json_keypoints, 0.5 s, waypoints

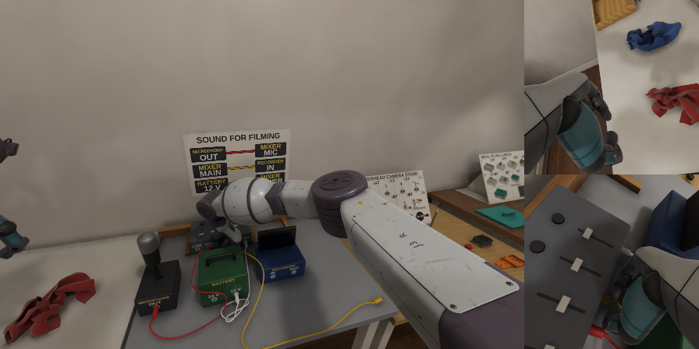R 862 -8 28, 8 42 -91, -8 -90 -42, 0, tips 25 45 134, 28 69 136, 9 56 79. L 611 418 338, 7 -24 -97, 25 -94 25, 11, tips 24 -36 133, 26 -80 135, 9 -54 93. Base. Head -14 24. Camera 201 -22 664, 89 -21 -41, -23 -97 0
{"right": {"points": [853.0, -58.2, 136.6, 863.0, 1.0, 32.2, 861.4, -17.1, 23.7], "thumb": [25.1, 44.7, 133.6], "index": [27.9, 68.7, 135.8], "middle": [8.8, 56.1, 78.8]}, "left": {"points": [602.4, 447.3, 453.9, 614.4, 403.8, 341.6, 606.9, 432.4, 333.9], "thumb": [24.0, -36.3, 133.0], "index": [25.9, -80.0, 135.2], "middle": [8.8, -54.4, 92.6]}, "base": [0.0, 0.0, 0.000], "head": [-0.237, 0.423]}

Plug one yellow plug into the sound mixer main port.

{"right": {"points": [864.9, -58.0, 136.2, 874.2, 1.5, 32.0, 872.6, -17.1, 23.2], "thumb": [26.7, 64.0, 122.6], "index": [31.8, 49.5, 122.8], "middle": [8.8, 55.2, 79.6]}, "left": {"points": [603.4, 446.8, 453.0, 615.2, 403.5, 340.7, 607.6, 432.1, 333.0], "thumb": [24.1, -36.4, 133.0], "index": [25.3, -80.6, 135.5], "middle": [8.8, -55.1, 93.0]}, "base": [0.1, -0.1, 0.000]}
